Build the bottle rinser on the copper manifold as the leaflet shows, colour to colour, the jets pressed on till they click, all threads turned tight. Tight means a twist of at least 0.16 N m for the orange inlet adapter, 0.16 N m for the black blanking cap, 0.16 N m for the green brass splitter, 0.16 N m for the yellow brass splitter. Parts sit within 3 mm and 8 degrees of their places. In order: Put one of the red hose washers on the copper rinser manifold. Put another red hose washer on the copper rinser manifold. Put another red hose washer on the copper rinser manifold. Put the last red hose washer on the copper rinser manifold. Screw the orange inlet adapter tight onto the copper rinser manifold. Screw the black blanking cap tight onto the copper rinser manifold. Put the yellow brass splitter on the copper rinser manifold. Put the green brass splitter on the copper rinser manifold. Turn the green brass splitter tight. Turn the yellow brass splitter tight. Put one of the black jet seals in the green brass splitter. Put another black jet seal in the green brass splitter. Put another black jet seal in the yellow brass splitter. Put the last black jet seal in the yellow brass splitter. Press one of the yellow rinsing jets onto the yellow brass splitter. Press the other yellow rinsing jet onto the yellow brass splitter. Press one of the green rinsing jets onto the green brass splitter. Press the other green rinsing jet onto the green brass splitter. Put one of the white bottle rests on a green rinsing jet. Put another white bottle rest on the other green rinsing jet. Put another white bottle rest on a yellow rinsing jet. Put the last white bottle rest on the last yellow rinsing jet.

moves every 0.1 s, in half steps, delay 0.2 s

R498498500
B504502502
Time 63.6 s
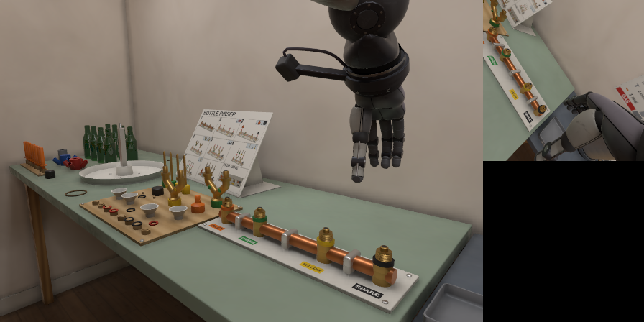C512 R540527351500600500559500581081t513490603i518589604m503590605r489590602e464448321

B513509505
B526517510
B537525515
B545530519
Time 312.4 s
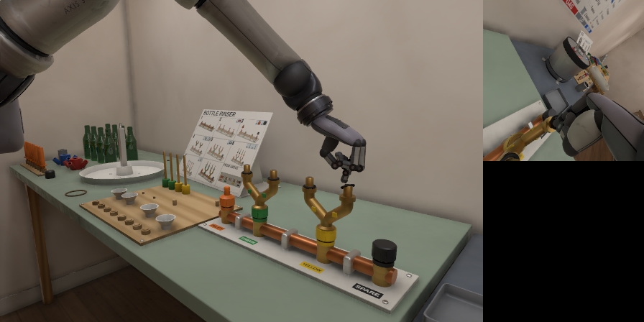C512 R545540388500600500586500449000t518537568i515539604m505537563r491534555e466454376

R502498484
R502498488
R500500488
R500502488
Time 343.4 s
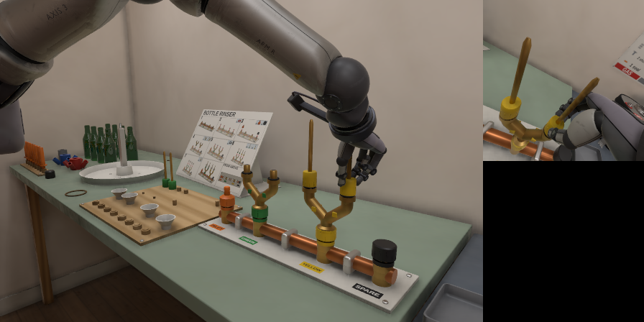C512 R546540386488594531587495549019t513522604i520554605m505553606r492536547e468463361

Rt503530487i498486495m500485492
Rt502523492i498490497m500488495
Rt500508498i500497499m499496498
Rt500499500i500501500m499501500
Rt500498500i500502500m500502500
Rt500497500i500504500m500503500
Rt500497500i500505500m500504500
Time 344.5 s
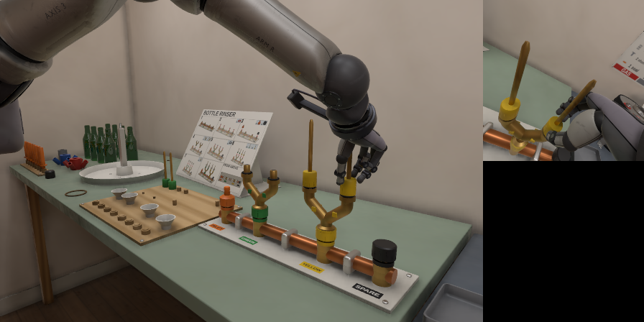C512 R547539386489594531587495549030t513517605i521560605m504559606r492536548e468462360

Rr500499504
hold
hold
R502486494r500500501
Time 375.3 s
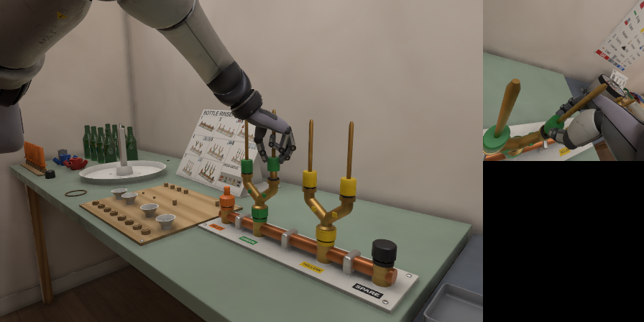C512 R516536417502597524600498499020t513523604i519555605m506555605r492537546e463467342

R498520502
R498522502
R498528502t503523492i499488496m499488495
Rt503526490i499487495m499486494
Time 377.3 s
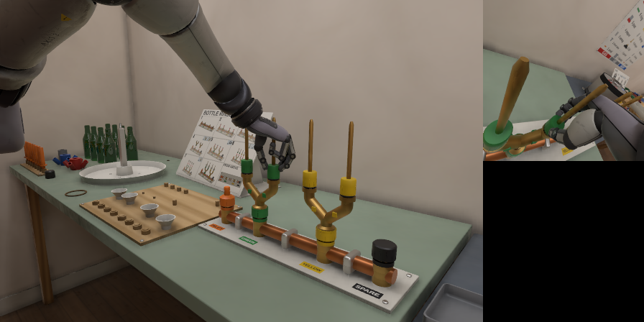C512 R516540417502597524600498499019t512523604i519555605m504554605r492537546e464467342

Rt500498500i501503500m500504500
Rt500497500i500505501m500504500
Rt500493500i500507501m500508500r500499504
Ri500506500r500497505
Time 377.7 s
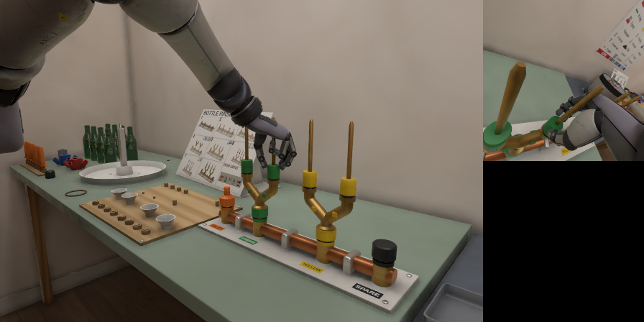C512 R516539416503597524600498499025t513520604i521558605m504558606r492537546e464467342

Rt500496500m501504500r500498506
Ri499501500r500499505
Rr500500504
hold
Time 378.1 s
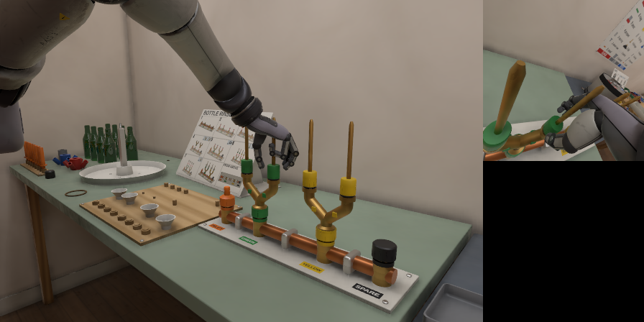C512 R516539416502597524600498499038t513514604i521564605m505564606r492534552e464467342

hold
R498488494
R498478486e488510474
R498470478
R498470478
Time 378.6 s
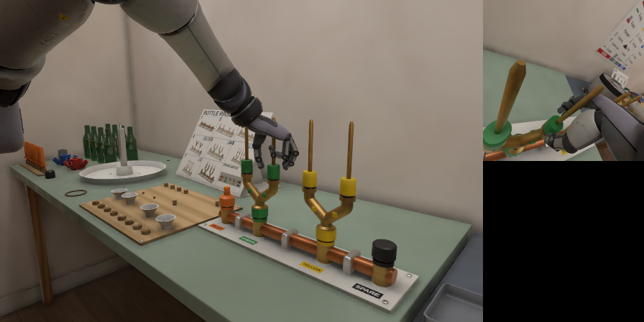C512 R516539416502597524600498499038t513514604i520564606m505564606r492534555e463467342

R496470482e489534464
R496470484e495608448
R496458474
R499446458
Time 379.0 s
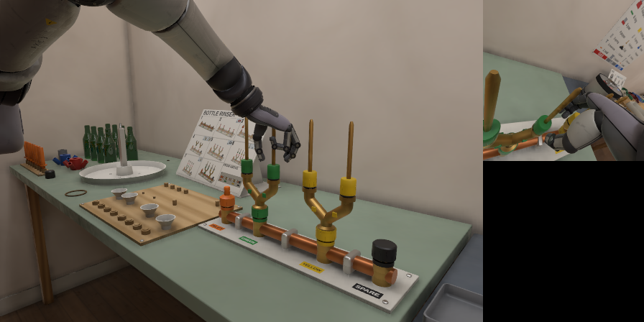C512 R516533412503597524600498499038t513514604i520564606m505564606r492534555e461470336

R499438464
R498436480
R498432496
R498430502
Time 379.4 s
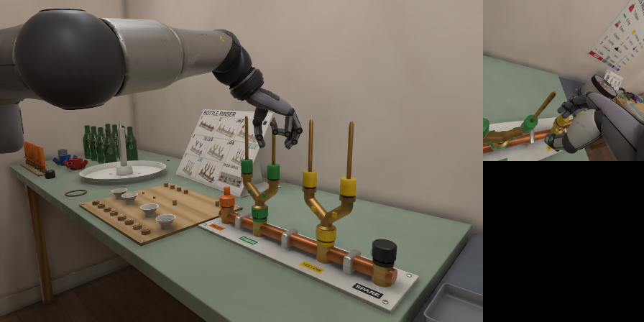C512 R516525407502597524600498499038t513514604i520564606m505564606r492534555e459496328

R498440502
R498454502
R498474502
hold
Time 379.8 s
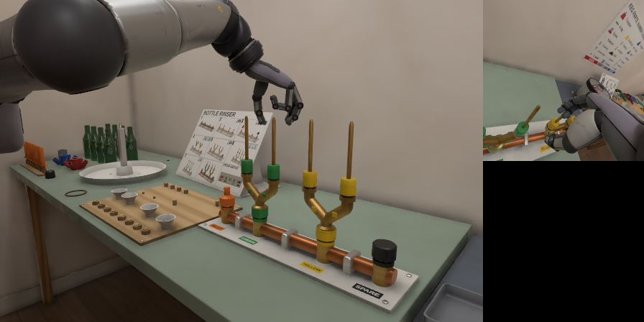C512 R516513406503597524600498498038t513514604i520564606m505564606r492534555e460490329

hold
R500498500
hold
hold
R498498502t500498500i500504500m500498498
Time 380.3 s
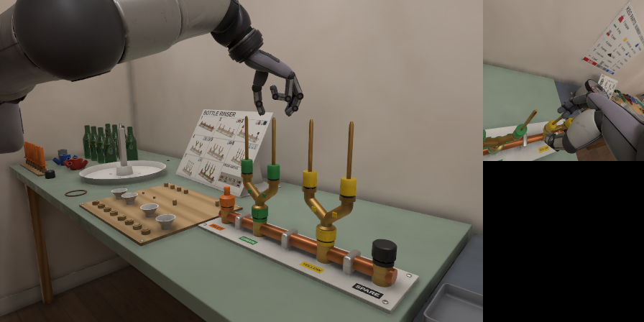C512 R516510406503597524600498498038t513514604i520564606m505564606r492534555e460488329

Rt500491501i498511501m499485490
Rt500483501i496519500m499476476
Rt500479499i494520498m500478467
Rt500484498i495514497m501487468
hold
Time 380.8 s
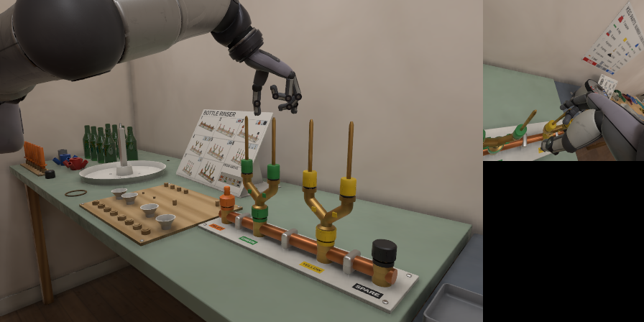C512 R516510406503597524600498498048t513502606i517579607m504544589r492534555e460488329

Rm500499492
Rm500500497
R498498502t500507501i500497501
R492486506500498500500t500514501i500489501
R484470514500494500500t500508501i500489501
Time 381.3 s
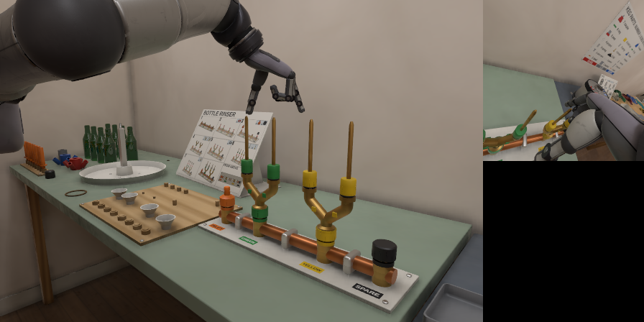C512 R516510406503597524600498498060t513490603i513589604m505537563r492534555e460488329

R457466535500488500500t500505500i500494500e506476510
R429472557500484498500t500503500i500495500e508474514
R407490575502478498500t500508500i500492501e510480516
R397502580502474498500t500503500i500497500e512480520
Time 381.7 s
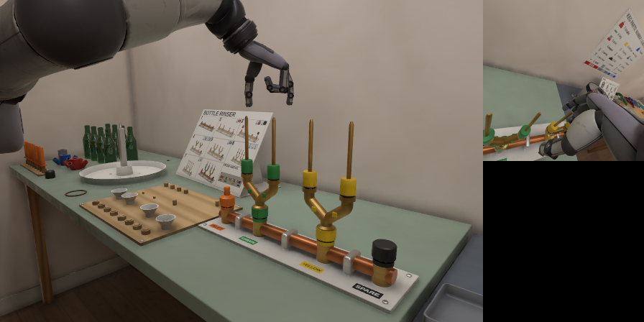C512 R512506409502597524600498503044t513501605i513578605m505537562r492534555e460485330

R395516582504470500500t500510500i500490500m500500499e512476522
R395524582504468500500t500498500i500502500m500499500
R395530582504466498500
R395536582504464498500m500500501
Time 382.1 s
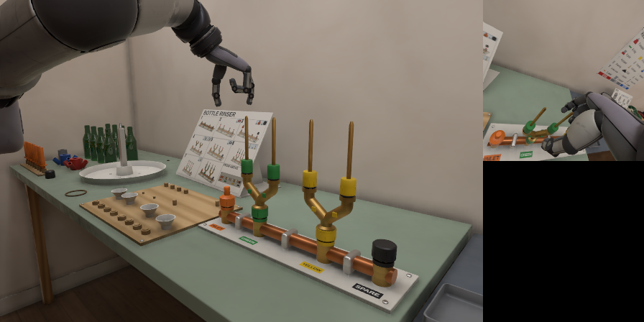C512 R494506424499597525598496519032t513508605i513570606m505537562r492534555e462481333

R397540582504462498500
R399542580504460500500
R401546580504460500500
R401548580504458500500e521466578
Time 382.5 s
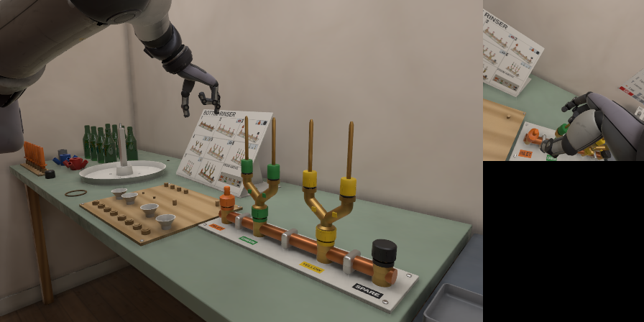C512 R475513438495596526591494540039t513504605i513574606m505537563r492534555e465473341

R401550578504458500500
R403550578506458500500
R403554578506458500500
R403556578506458500500
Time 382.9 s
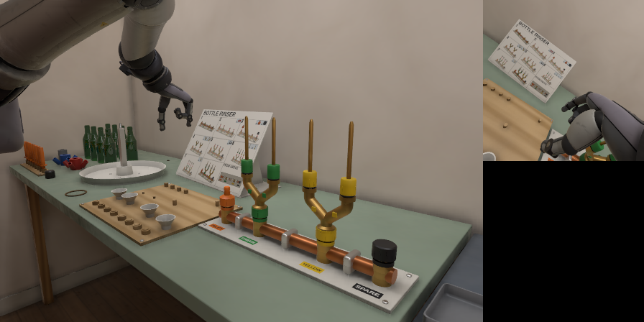C512 R457522452488596526578493562039t513504605i513574606m505537563r492534555e468465355

R405558579506458500500
R407560579506460500500
R407564577506462500500
R407566577506462500500
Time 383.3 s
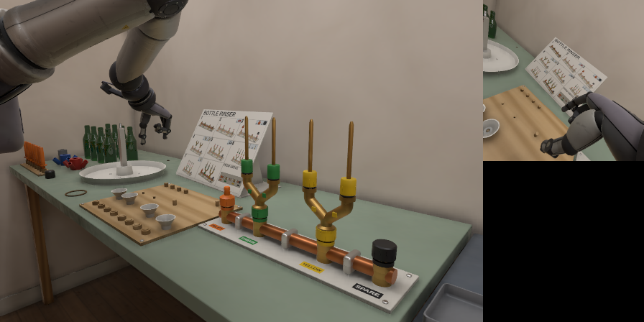C512 R440532466482595525560491580039t513504605i513574606m505537563r492534555e470464374

R409568575506464500500
R411570575504466500500
R415576573504468500500
R417580571504470502500
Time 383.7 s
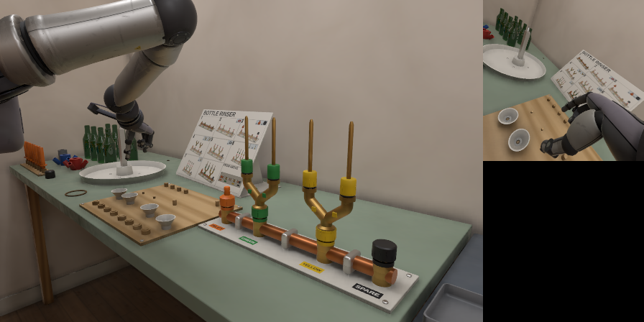C512 R423544479476594522540489591039t513504605i513574606m505537563r492534555e470471395

R425586565504472502500
R433588557504476500500
R453580541504484500500
R472564526504490498500
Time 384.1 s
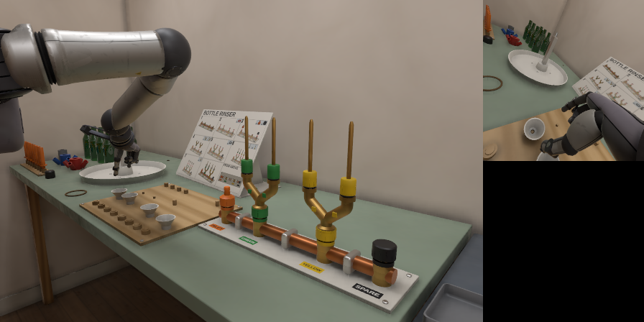C512 R408559491470594518523489597039t513504605i513574606m505537563r492534555e464483413

R490540512502494498500
hold
hold
hold
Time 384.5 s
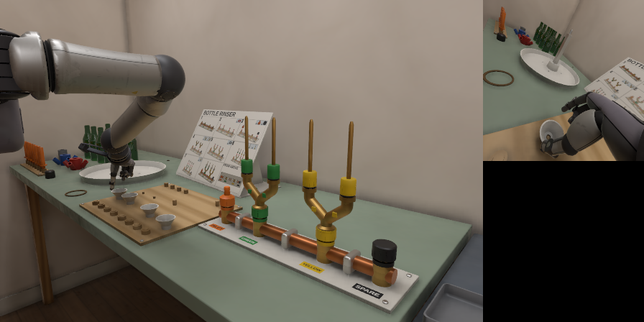C512 R403569496469594517516487598039t513504605i513574606m505537563r492534555e460494419

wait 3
R500500500
hold
hold
R500506498
R500514498
R500528498
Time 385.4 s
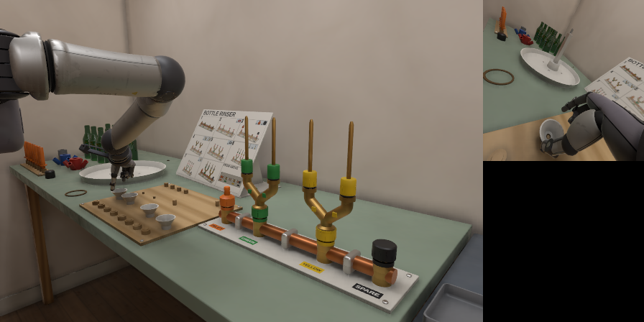C512 R403570496469594518516487598039t513504605i513574606m505537563r492534555e460495419

R500536500
R498538498
R498530500
hold
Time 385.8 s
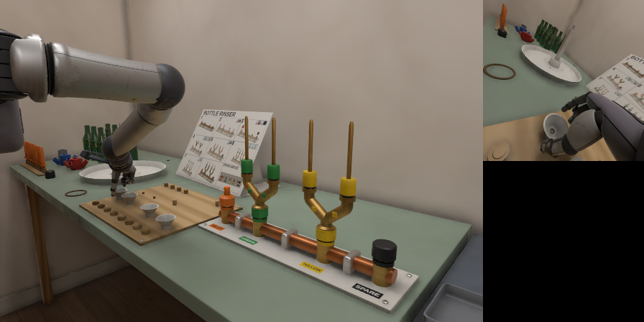C512 R403575496469594517516487598039t513504605i513574606m505537563r492534555e459499419

R498506500
hold
hold
hold
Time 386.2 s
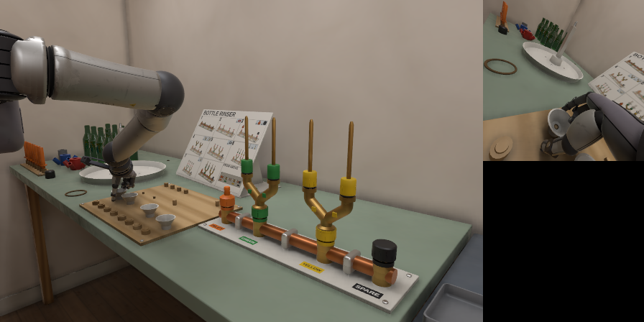C512 R403578496469594517516487598039t513504605i513574606m505537563r492534555e459502419

Rt500505500i500497500
hold
Ri500497500
Rt500503500i500497500
Rt500503500i500496500
Rt500503500
Rt500504500i500496500
Rt500504500i500495500
Rt500504500
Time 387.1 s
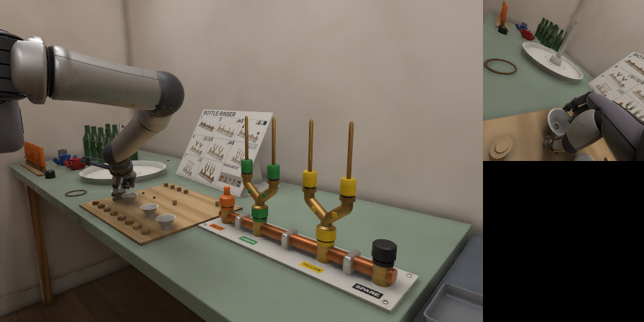C512 R403578496470594518516487598029t513511605i513568606m505537563r492534555e459502419

Rt500504500i500494500
Rt500504500i500494500
Rt500504500i500494500
Rt500501499i500497499
